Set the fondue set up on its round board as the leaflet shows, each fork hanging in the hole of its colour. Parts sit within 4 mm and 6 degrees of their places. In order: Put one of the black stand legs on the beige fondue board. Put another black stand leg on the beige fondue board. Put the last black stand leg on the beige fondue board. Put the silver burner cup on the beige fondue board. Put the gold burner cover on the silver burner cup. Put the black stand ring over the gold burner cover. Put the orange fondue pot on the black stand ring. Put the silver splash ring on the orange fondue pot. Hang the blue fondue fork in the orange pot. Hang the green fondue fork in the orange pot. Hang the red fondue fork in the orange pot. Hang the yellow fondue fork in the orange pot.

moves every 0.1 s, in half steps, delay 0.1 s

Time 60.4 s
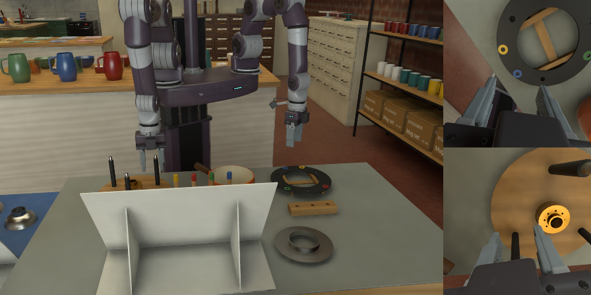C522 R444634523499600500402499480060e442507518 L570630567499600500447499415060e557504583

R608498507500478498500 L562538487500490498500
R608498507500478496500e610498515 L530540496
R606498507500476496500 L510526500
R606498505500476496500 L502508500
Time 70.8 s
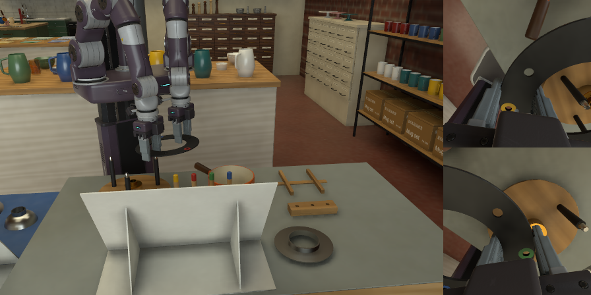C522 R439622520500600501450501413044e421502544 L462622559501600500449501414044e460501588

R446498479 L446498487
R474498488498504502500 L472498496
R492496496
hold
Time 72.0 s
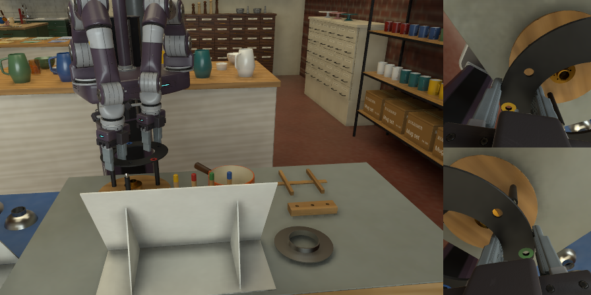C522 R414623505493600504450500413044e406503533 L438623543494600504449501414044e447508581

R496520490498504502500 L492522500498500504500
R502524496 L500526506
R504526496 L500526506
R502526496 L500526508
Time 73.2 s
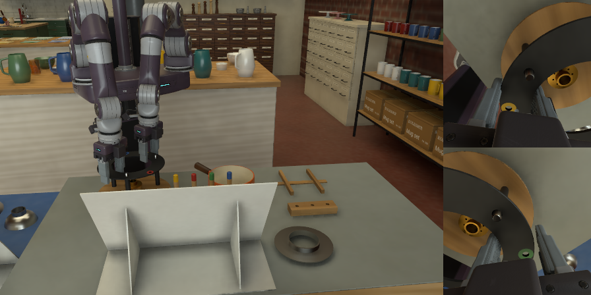C522 R413633503492600504449500414061e406511527 L436633542492600504448500415058e445516576

L500500504498500500500
hold
R500498502
hold
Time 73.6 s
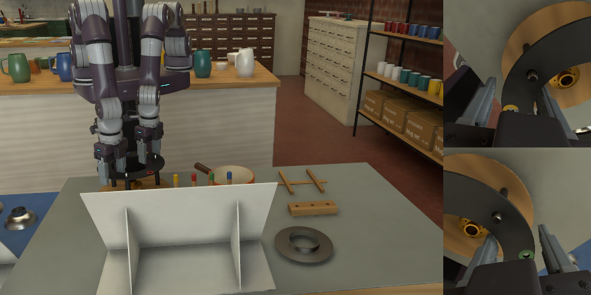C522 R413633503492600504449499414060e407512528 L436633543492600504448499415060e445516577

hold
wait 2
R502498504 L502498504
L504498504
hold
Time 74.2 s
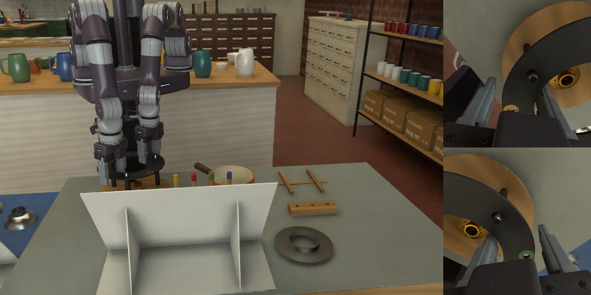C522 R413633503492600504449499414060e407512528 L436633543492600504448499415060e445516577

hold
hold
L500474502
R500492504 L502446504
R500470504 L516428516
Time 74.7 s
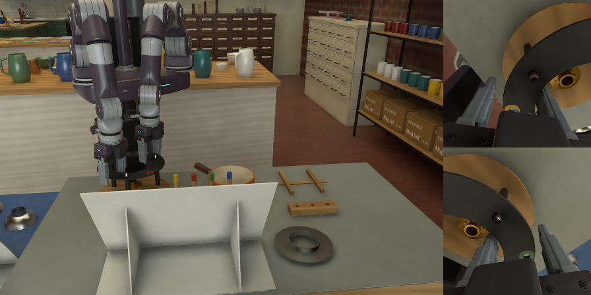C522 R413633503492600504449499414060e407512528 L436631543492600504448499415060e445515577

R504446506 L536424534
R526436514500510500500 L557438549500500498500
R552438523500520498500 L573456561
R574460531500528498500 L579468565500500496500
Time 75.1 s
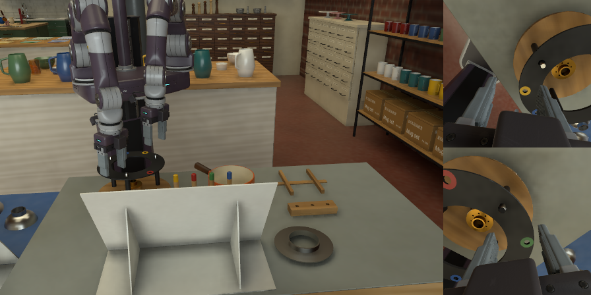C522 R415624504492600504446499416060e407504532 L443617549492600503448498415060e450501585

R584484535500534498474 L581470567
R588498537500536498500 L579470567
R590500539498538496500 L579470567500500496500
R590498541498538496500 L579470567
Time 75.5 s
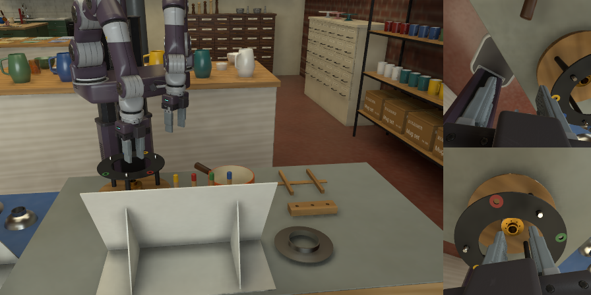C522 R432619510494600504428499430034e415502538 L460610562493600502448498415060e460492595

R590498539498536496500 L579468569
R590498539498536496500 L579468569502500496500
R590500539498536496500 L579470567500500494500
R590498537498536496500 L579470565
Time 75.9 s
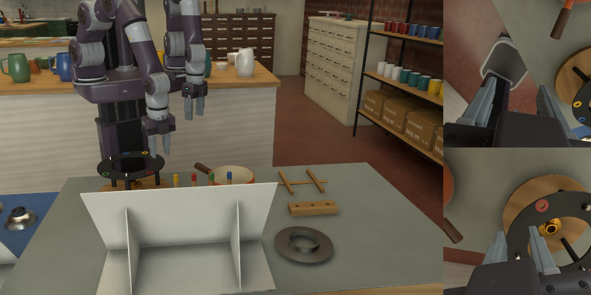C522 R451619518497600503412498452034e425504545 L477604576495600501448498415060e468485607

R590498537498536496500 L579470565502500496500
R590500539498538498500 L579470567502500496500
R590500537498538498500 L577470567502500494500
R588500537498536496500 L577468565
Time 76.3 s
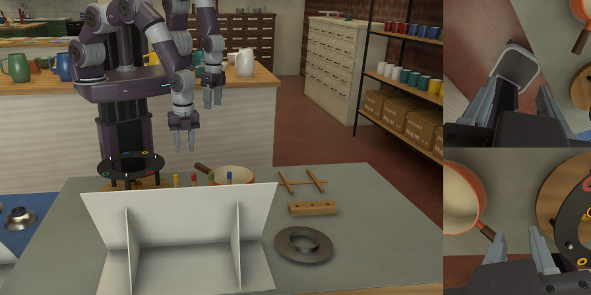C522 R470619526498600502403499478034e434508551 L493598590497600500448498415060e473481618

R582504535498534496500 L575470563502500496500
R558522525498524498500 L561476553
R532536514500512498500 L542482539502500496500
R510526504500506498500 L522490520
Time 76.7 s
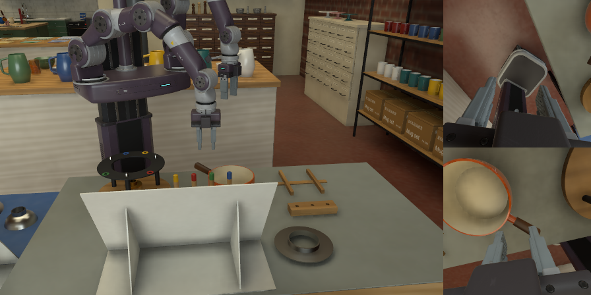C522 R487621533499600500400499501034e442516556 L509592603498600499448499414060e477478627

R500510500 L506494506
hold
R498498502
hold
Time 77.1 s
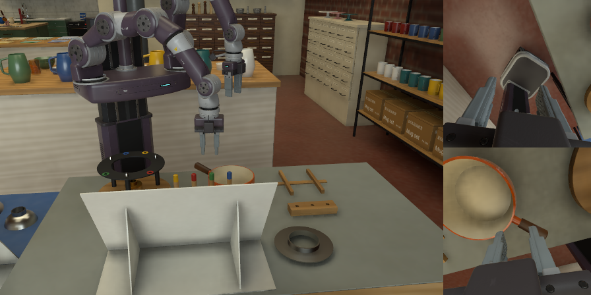C522 R489624533499600500400499503034e444519556 L512591605500600500448500414060e477478628

hold
hold
R496500498 L496498498
hold
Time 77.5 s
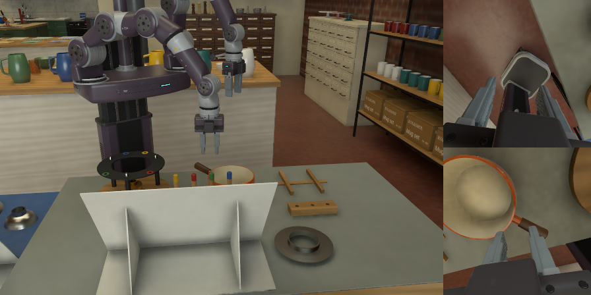C522 R489624533500600500400500503034e444519556 L512591605500600500448500414060e477478628

R496498500 L496498500
hold
hold
R496514482
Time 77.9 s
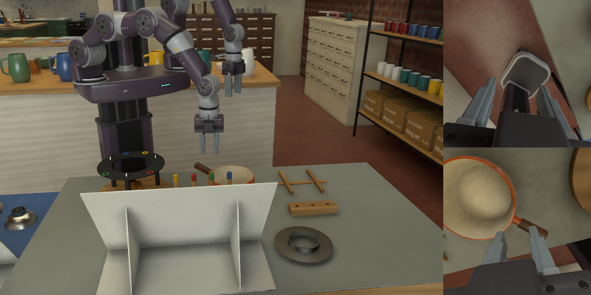C522 R489624533500600500400500503034e444519556 L512591605500600500448500415060e477478628

R496532462
R493546450
R493554450
R494558466
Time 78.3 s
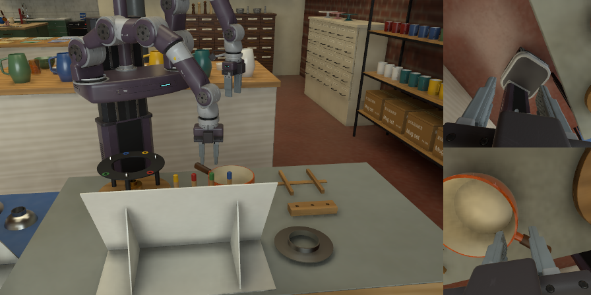C522 R488632525499600501400499503034e444526552 L512591605500600500448500414060e477478628

R496556488
R498556498
R498556500
R498552500
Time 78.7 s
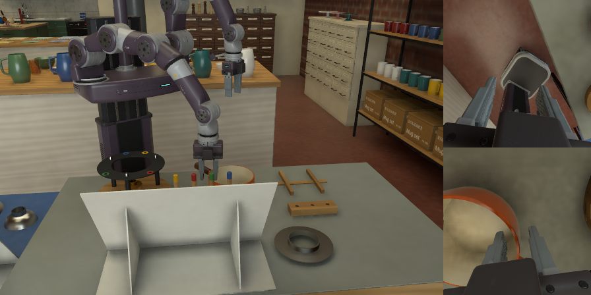C522 R488645522499600501400499503034e445538549 L512591605500600500448500414060e477478628

R498542500
R498524500
hold
R498498500
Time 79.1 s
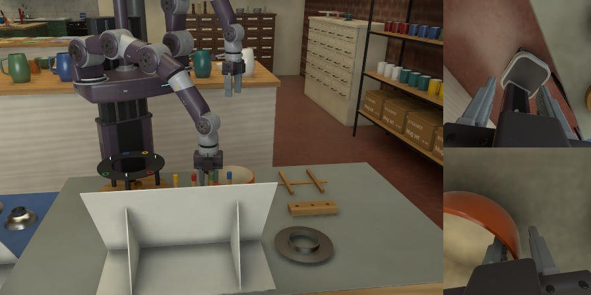C522 R488652522499600500400499503034e446546548 L512591605500600500448500414060e477478628

R496498500500502498466
hold
R498498500500500500500
hold
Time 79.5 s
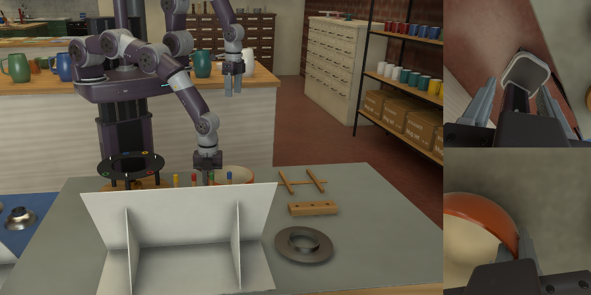C522 R487652522500600500400500504009e445546548 L512591605500600500448500414060e477478628

hold
hold
R496474500500498496500
R490448500
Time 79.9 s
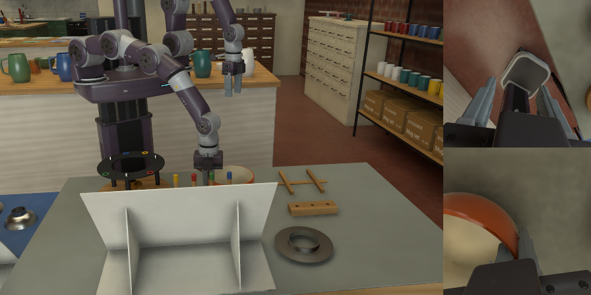C522 R487652522498600500400498504009e446546548 L512591605500600500448500414060e477478628

R478420494500492494500 L496498502
R456400491500486494500
R436402489500484494500
R428410487500482496500
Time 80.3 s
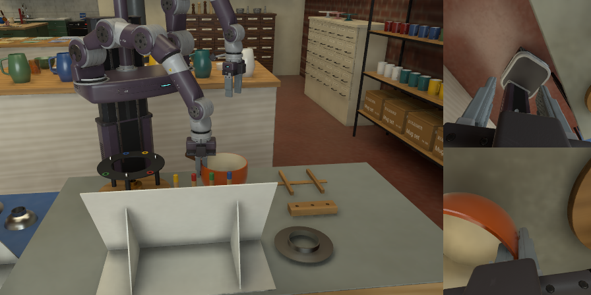C522 R480637521499600500400498496009e443531548 L512591605500600500448500414060e477478628

R424418487502480498500
R426420487502480496500
R424422487500480496500
R422424487500480496500
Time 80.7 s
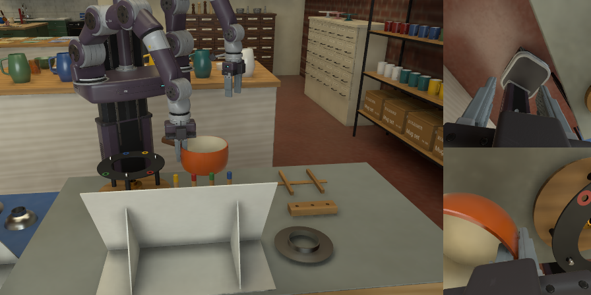C522 R464622518499600500402499481009e432512546 L512591605500600501448500414060e477478628

R416436485500478496500
R408450485502476496500
R402468485502474498500
R400480481500474498500
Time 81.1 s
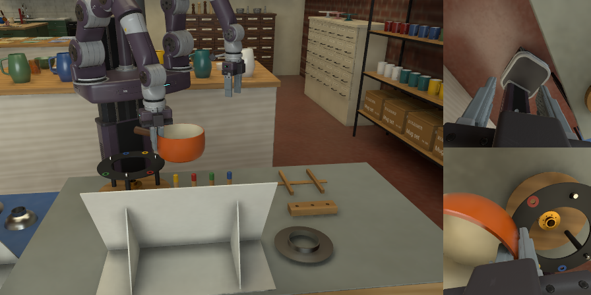C522 R445612515499600500407499463009e420499546 L511591605500600500448500414060e477478628

R398488483502474498500
R398488485502474496500
R398488485502474496500
R402490485502476498500
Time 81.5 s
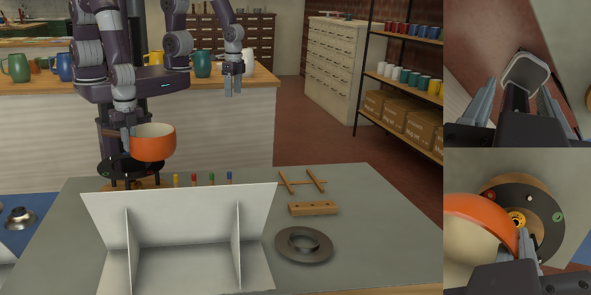C522 R424611512499600499417499445009e408494543 L511591605500600500448500414060e477478628

R424498491502482498500
R452506495502490498500
R478502498502496498500
R494494502
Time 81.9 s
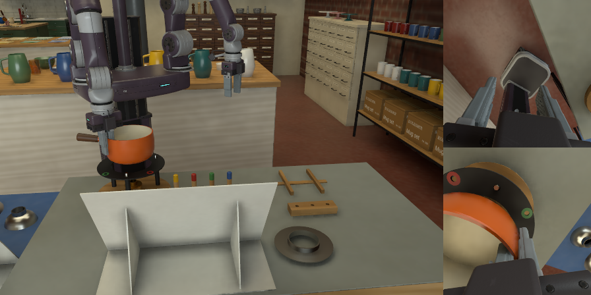C522 R409613509499600499424498435009e399493540 L511591605500600500448500414060e477478628

R500490504504500496500
hold
R500490504
R500490504506500496500
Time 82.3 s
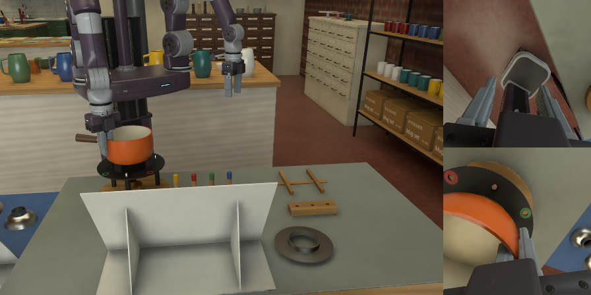C522 R409614509499600499424498435009e398493540 L511591605500600501448500414060e477478628

hold
R502498502506500494500
R500512504510500492500
R500514504510500492500
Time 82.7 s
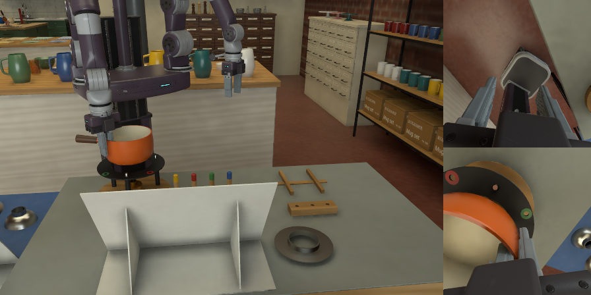C522 R409615509501600501425501434009e398494539 L511591605500600501448500414060e477478628

hold
R500492504
R500490506
hold
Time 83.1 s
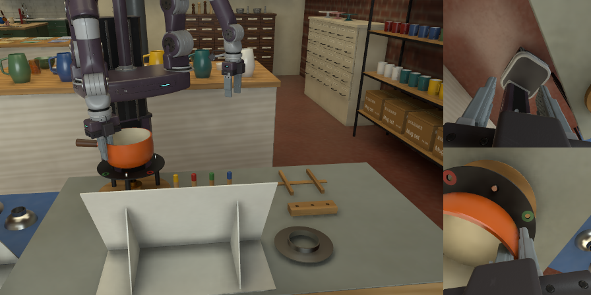C522 R409617509502600503425503434009e398496536 L511591605500600501448501414060e477478628

R500496506
R502508508506500496500
R502516508
R500516506
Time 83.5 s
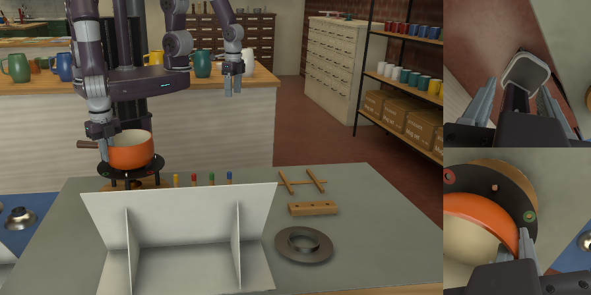C522 R410619510502600503425504435009e398498536 L511591605500600501448500414060e477478628

R498508502502500500500
R496500498498500502500
R496496500498498502500
hold
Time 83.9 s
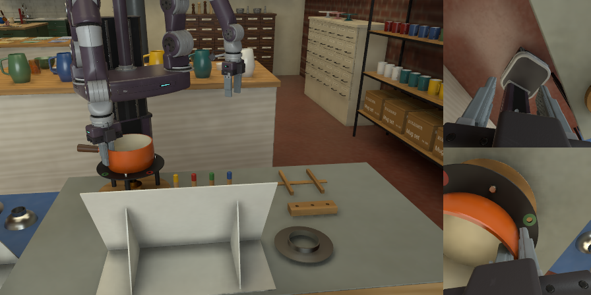C522 R409622510500600500425500434009e400500534 L511591605500600500448500414060e477478628

R500496500504500498500
hold
hold
hold
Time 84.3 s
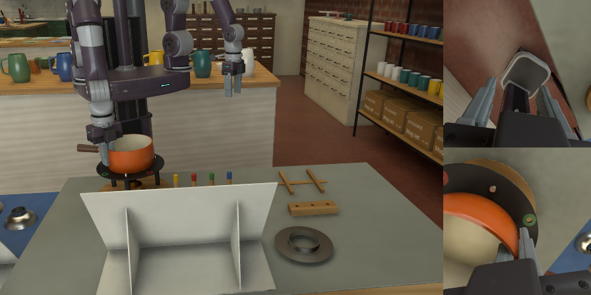C522 R409622509499600500425500434009e400500534 L511591605500600500448500414060e477478628

R498504504500500500516
hold
hold
hold
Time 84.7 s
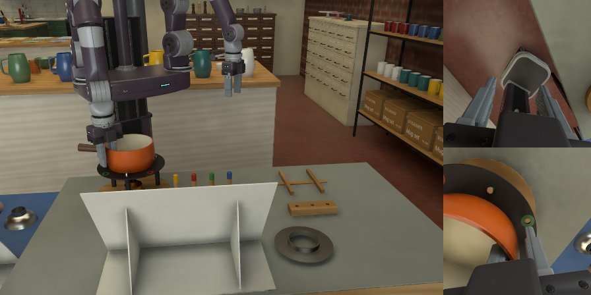C522 R409623510499600500425499434025e400501534 L511591605500600500448500414060e477478628

hold
hold
hold
R500478502
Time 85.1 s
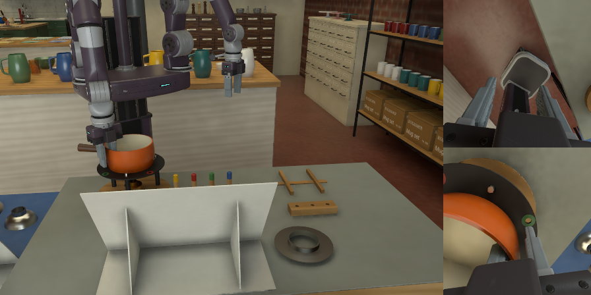C522 R409623510499600500425500434025e400501534 L511591605500600500448500414060e477478628

R500456502
R498434502
R498424502
R500432502
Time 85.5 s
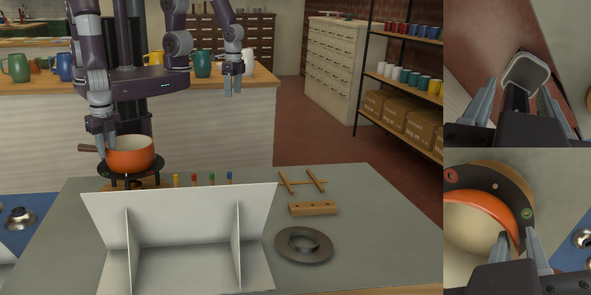C522 R409612509500600500425500434025e398494538 L511591605500600501448500414060e477478628

R500452502
R500474500
hold
hold
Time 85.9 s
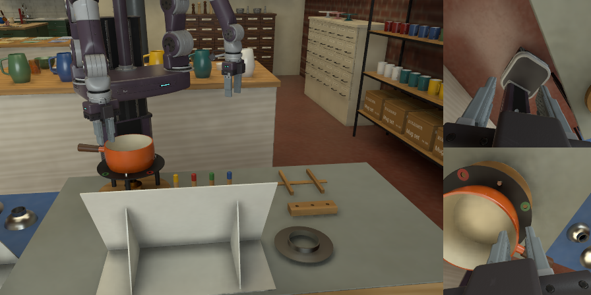C522 R409604510499600500425500434025e396488544 L511591605500600500448500414060e477478628

hold
hold
B500501496
R498498502 B501504489
B503508480
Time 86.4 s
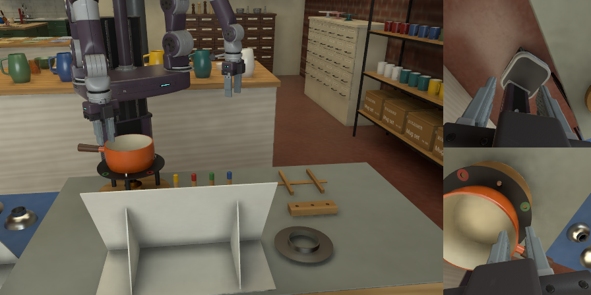C522 R409604510499600500425500434025e396488544 L511591605500600500448500415060e477478628

B504511472
B505513464
B506516456
B507519449
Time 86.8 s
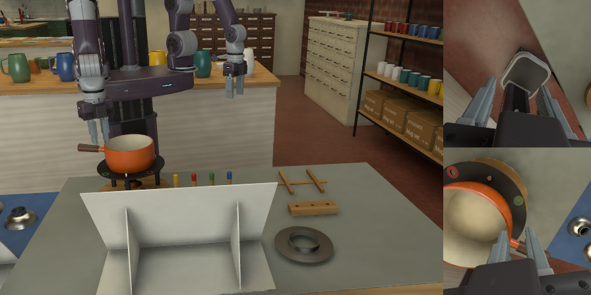C522 R404604511499600500420500440025e394488547 L514591598500600500441500419060e481478623

B508521443
B509523437
B510525431
B511526427
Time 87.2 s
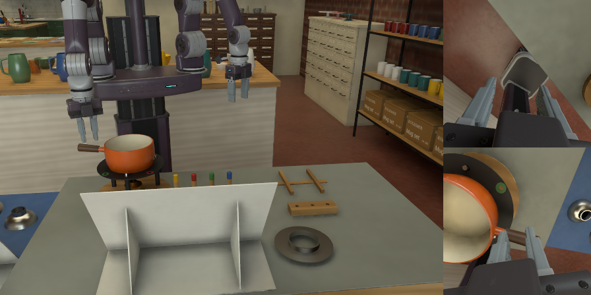C522 R393604515500600501411500455025e390488552 L516591583500600500429500430060e489478613

B512528423
B512529420
B512530417
B512530416
